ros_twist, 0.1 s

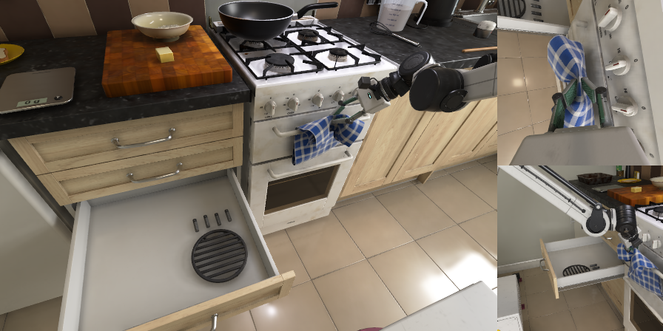R -63 -708 813, 49 -45 -75, -3 -87 50, 6. Camera 451 -163 1258, -27 -67 -69, -94 35 3

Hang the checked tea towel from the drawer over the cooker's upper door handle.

twist: {linear: {x: -0.007, y: -0.009, z: -0.078}, angular: {x: 0.22, y: -0.04, z: 0.06}}
gripper: {position: 0.004}
